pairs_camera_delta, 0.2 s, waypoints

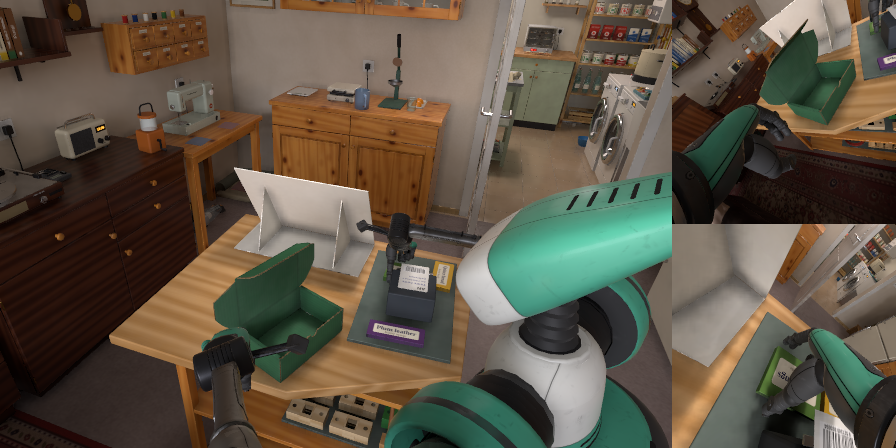R 170 129 1319, -5 87 50, 31 -46 83, 96, tips 15 -12 123, 23 105 125, 7 105 125, -10 40 67, -22 39 59. L -161 262 783, 0 76 65, 29 62 -73, 30, tips 14 -24 124, 24 -69 125, 6 -69 125, -10 -40 66, -21 -39 60. Base. Camera 791, 3 -87 -49

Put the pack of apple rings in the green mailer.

R: position x=+0 y=+9 z=+5 rotation rx=+0.1 ry=-0.4 rz=+0.7 thumb thumb_x=+0 thumb_y=+0 thumb_z=-1 index index_x=+0 index_y=+0 index_z=+1 ring ring_x=+0 ring_y=+0 ring_z=+0 little little_x=+0 little_y=+0 little_z=+0 | L: position x=+0 y=+0 z=+1 rotation rx=+0.3 ry=+0.2 rz=+0.0 grip=+1 thumb thumb_x=+0 thumb_y=+0 thumb_z=+0 middle middle_x=+0 middle_y=+0 middle_z=-1 ring ring_x=+0 ring_y=-1 ring_z=+0 little little_x=+0 little_y=+0 little_z=+0 | base forward=+0 left=+0 turn_left=+0.0
